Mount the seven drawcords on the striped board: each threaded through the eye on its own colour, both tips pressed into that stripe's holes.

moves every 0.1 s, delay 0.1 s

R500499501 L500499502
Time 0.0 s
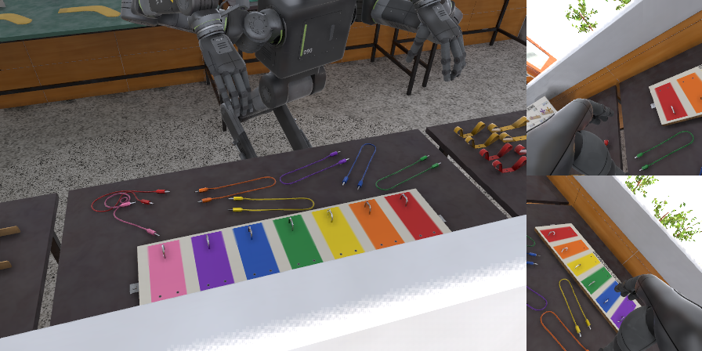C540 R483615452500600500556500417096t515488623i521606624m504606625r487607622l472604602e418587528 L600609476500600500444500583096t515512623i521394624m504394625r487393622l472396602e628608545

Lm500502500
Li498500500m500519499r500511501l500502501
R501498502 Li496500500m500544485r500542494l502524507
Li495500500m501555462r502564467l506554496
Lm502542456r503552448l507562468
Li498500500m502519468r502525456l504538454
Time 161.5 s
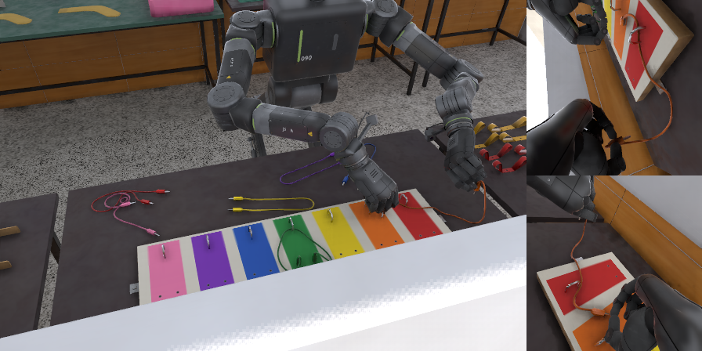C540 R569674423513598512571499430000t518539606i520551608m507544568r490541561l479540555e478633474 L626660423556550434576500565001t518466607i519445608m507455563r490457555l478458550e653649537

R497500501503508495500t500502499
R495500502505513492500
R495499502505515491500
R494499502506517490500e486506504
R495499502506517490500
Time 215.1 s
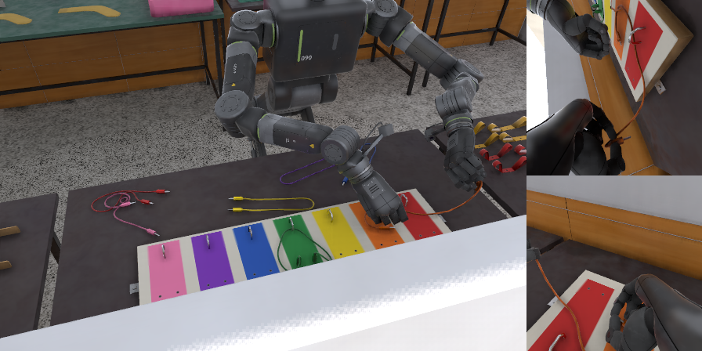C540 R577673415547587518535500406000t517540606i520551607m507544568r490542560l478540554e482640475 L626660423556550434576500565001t518466607i519445608m507455563r490457555l478458550e653649537

hold
R499499501
hold
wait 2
Rt501501500i500499500m500500501l501500501
Rt500496501i499505501m500499503r500500502l501500502
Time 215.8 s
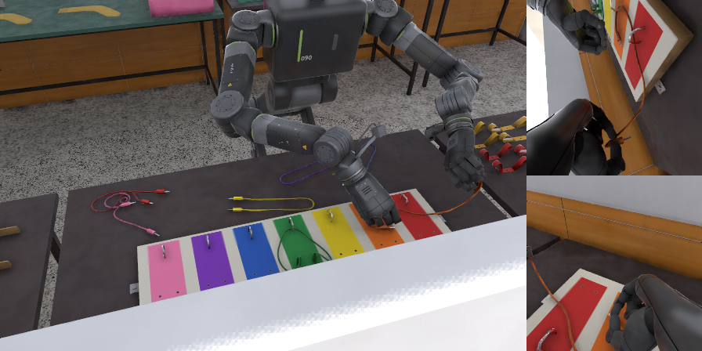C540 R574673414547587518535500407000t517540606i520551607m507544568r490542560l478540554e480640476 L626660423556550434576500565001t518466607i519445608m507455563r490457555l478458550e653649537

R500499501t500490502i498513501m499499505r500500503l500499504
Rt500487501i498516500m499500505r500501503l500499504
Rt500490501m500500502r500500502
Rt500495500m500500502r500500502
Rt500499499l500500501
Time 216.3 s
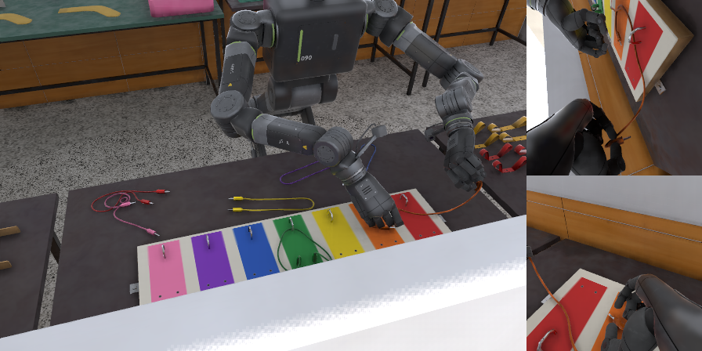C540 R574673413547587518535500406013t517527607i518567608m506543573r490542564l479539559e480640476 L626660423556550434576500565001t518466607i519445608m507455563r490457555l478458550e653649537

Rr500499501
Ri500499500
Rr500499501
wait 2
R485491495
R471484490499499501500
R463481486496496503500
R465486487492492506500 L496498500
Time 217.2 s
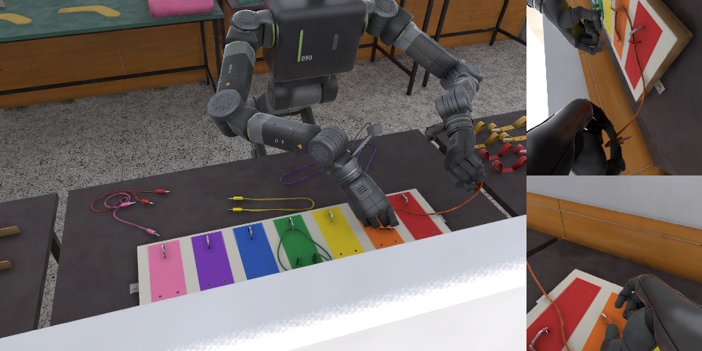C540 R569671411546587517536500407013t517527606i517567608m506543574r490541566l478539560e476639476 L626660423556550434576500565001t518466607i519445608m507455563r490457555l478458550e653649537

R471491488488489508500 L484499497
R478495490487487509500 L470499493
R482497492487487509500 L458499491
R484498493487487509500 L454499490500499500500
R484498494486488509500 L453500490
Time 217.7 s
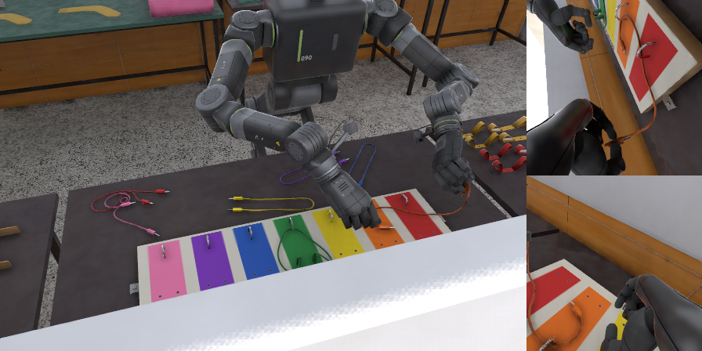C540 R555667405532594508553489416013t517527606i517567608m506543574r490541566l478539560e470636476 L615660421556550434576500565001t518466607i519445608m507455563r490457555l478458550e647650532

R485498494486488509500 L453499489
R486498494486487509500 L453499490
R486498494486487509500e494495500 L453499490
R486499494487488509500 L455500489
R486498494487488509500 L458502486
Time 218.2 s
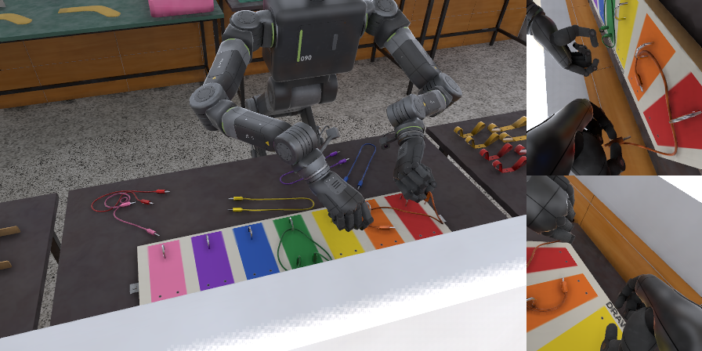C540 R547667400518598489572480434013t517527606i517567608m506543574r490541566l478539560e467635476 L592660414557550435576500566001t518466607i519445608m507455563r490457555l478458550e630652520

R486498494487487509500 L467507481
R486498494486487509500 L479512476
R487498495486487509500 L490515474
R487498495486487509500 L496517477
R486498495487488509500 L500520485
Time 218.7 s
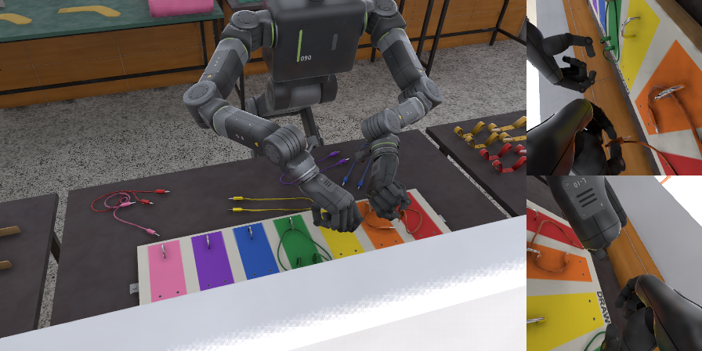C540 R538667395507594467589479459013t517527606i517567608m506543574r490541566l478539560e462634477 L577666402557550435575499566001t518466607i519445608m507455563r490457555l478458550e612650512

R486498494487488509500 L501521493
R486498494486487509500 L502514498
R486499494486487509500 L501504500
R485499494487487509500
R485498494487488509500
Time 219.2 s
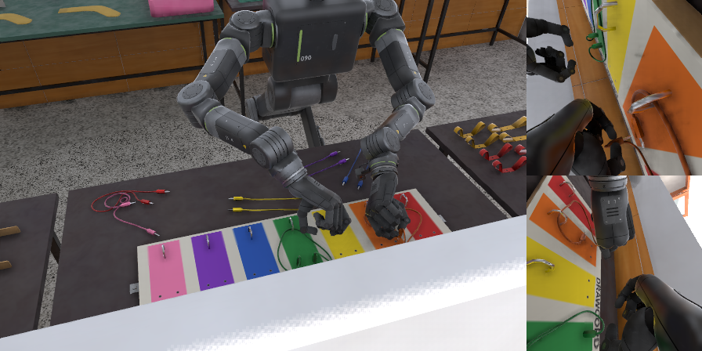C540 R532666391503586448597486482013t517527606i517567608m506543574r490541566l478539560e459634479 L577673399557550435576500565001t518466607i519445608m507455563r490457555l478458550e609651512

R485498494487488509500
R486498495487489508500
R489499496490491506500
R492499497493493505500
hold
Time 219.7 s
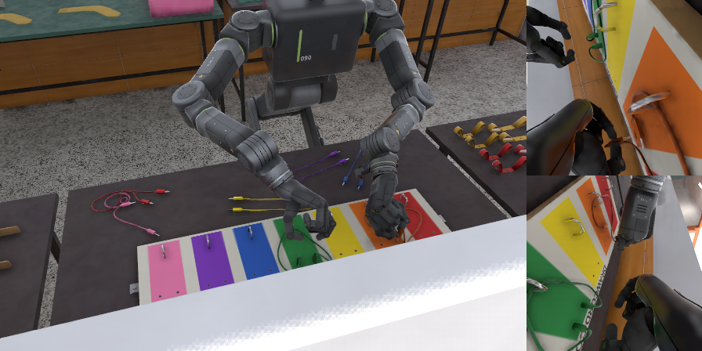C540 R524666387504572431600499504013t517527606i517567608m506543574r490541566l478539560e455636480 L577673399557550435576500565001t518466607i519445608m507455563r490457555l478458550e609652512

R499498500
hold
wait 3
R501498502 L501498502
R502498502
L502498502
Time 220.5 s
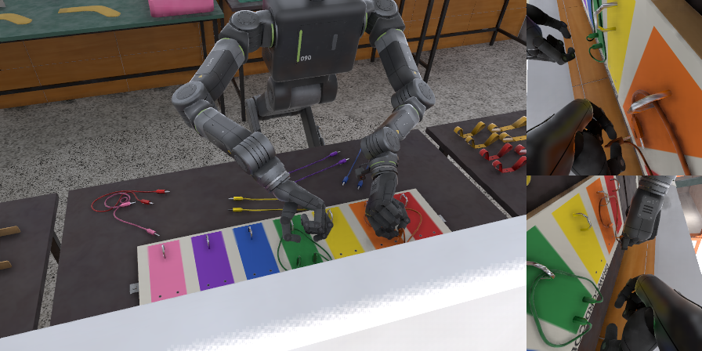C540 R523665386504571430600500506013t517527606i517567608m506543574r490541566l478539560e455636480 L577673399557550435576500565001t518466607i519445608m507455563r490457555l478458550e609652512

hold
hold
hold
L498501503499500499500
L497504504498501499500
L497506504498501499500
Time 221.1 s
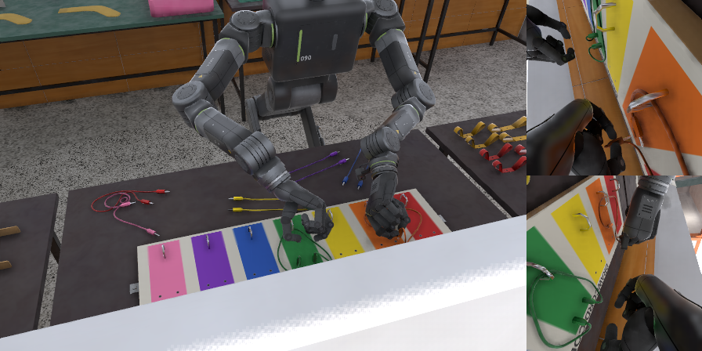C540 R524665386504571430600500506013t517527606i517567608m506543574r490541566l478539560e455636480 L577674399557549434576500565001t518466607i519445608m507455563r490457555l478458550e610653512

L500505502
L500504502e499499499
L501503501
L501502501
hold
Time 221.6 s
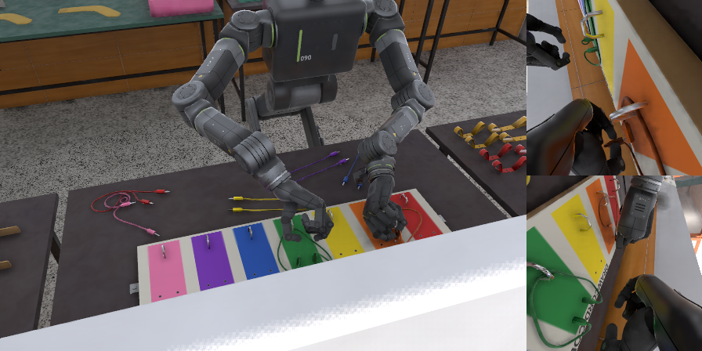C540 R524665386504571430600500506013t517527606i517567608m506543574r490541566l478539560e455636480 L576676400557548433576500565001t517466607i519445608m507455563r490457555l478458550e610653513

hold
hold
L501501502t502488493i502511493m500500501r499501501l500500501
L501504502502500501500t503481488i504517488
L502506502502500502500t504478486i504519485
L503506502503499502500i502520484
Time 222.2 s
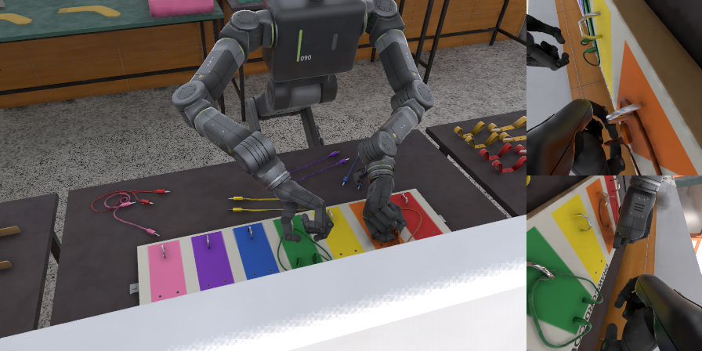C540 R524665386504571430600500506013t517527606i517567608m506543574r490541566l478539560e455636480 L576677400557549433576500565000t517465607i521445608m507455564r490457556l478458551e610653513

L502506502502500502500t505478486i504520485m500500499r500499500
L502507502502500502500
L502507502502500502500
hold
hold
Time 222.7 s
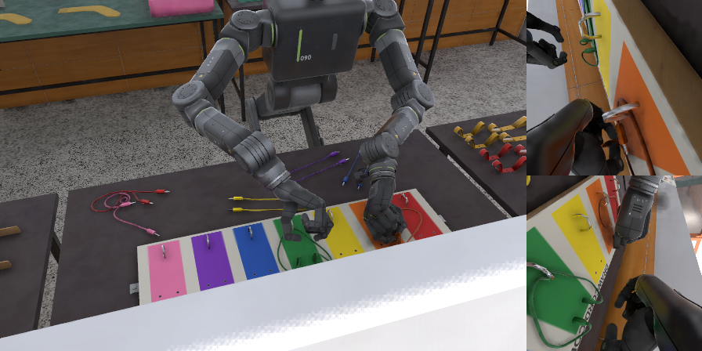C540 R524665386504571430600500506013t517527606i517567608m506543574r490541566l478539560e455636480 L577679400555552435576500565000t516465607i519445609m507455563r490457556l478458551e610653513

hold
L501501502
L500499501t504483490i504516489
Lt501494497i501506497
Lt500501500i500499500
hold
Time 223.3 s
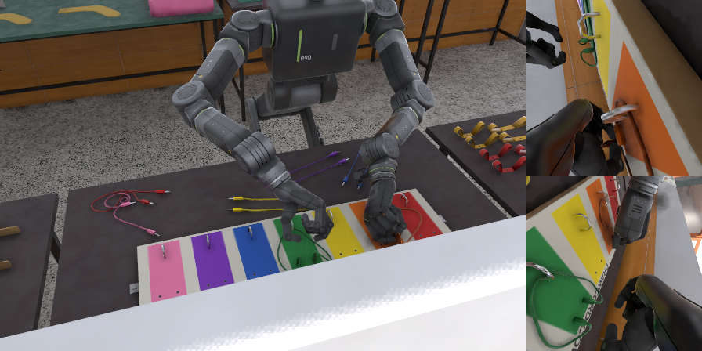C540 R524665386504571430600500506013t517527606i517567608m506543574r490541566l478539560e455636480 L577679400555553436576500565000t516465607i519445609m507455563r490457556l478458551e609653513

Lt500503500i500498500
Lt500503500i499497500
Lt500506500i499493500m500500502r500501501l500501501
Lt501505500i499492499m500501506r500501502
Lt501502500r500503504l501501503
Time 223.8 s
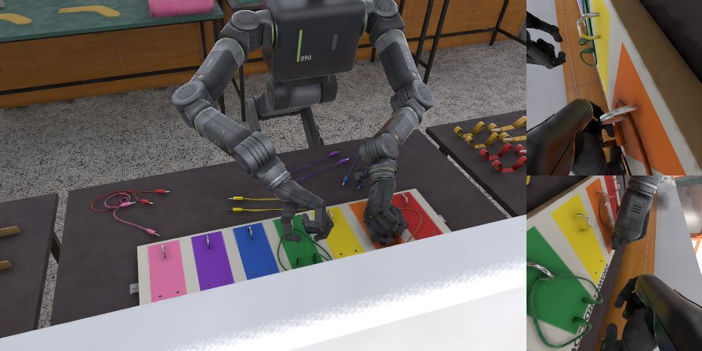C540 R524665386504571430600500506013t517527606i517567608m506543574r490541566l478539560e455636480 L576679400555553436576500565008t516470607i518439609m507456564r490457557l478459552e609653513

Lm500500506r501503504l501502506
L500497503m499500506r500501506
L495490508l500500503
L491481514r500499503l500500502
L491467515500501501500r500500502
